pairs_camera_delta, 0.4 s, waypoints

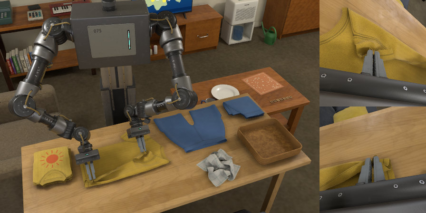R -318 332 1494, 27 95 -18, -94 22 -26, 7. L -86 222 1636, 26 95 -15, -81 13 -57, 4. Base. Camera 2037, 0 -77 -64

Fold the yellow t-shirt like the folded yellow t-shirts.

R: position x=+0 y=+0 z=+1 grip=+20 | L: position x=+0 y=+0 z=+0 grip=+23 | base forward=+0 left=+0 turn_left=+0.0
